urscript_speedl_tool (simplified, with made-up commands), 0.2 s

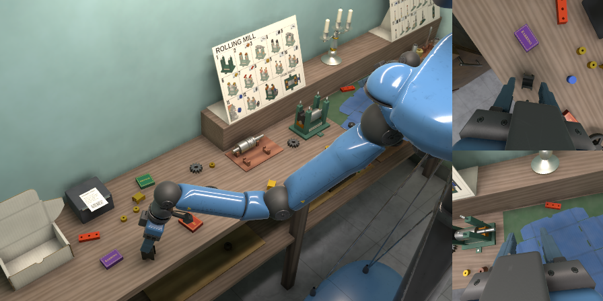R 585 1048 1603, -43 73 53, 77 0 64, 50. L -228 1136 858, -35 94 2, 6 0 100, 50. Base. Camera 1224, 1 67 74, 100 -1 0

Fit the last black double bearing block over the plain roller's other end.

right: speedl(in_tool([0.000, 0.000, 0.000, 0.00, 0.00, 0.00]), a=5)
right: rq_move(118)
left: speedl(in_tool([-0.011, 0.006, 0.033, 0.00, 0.00, 0.00]), a=5)
left: rq_move(120)
set_base([0.000, 0.000, 0.00])
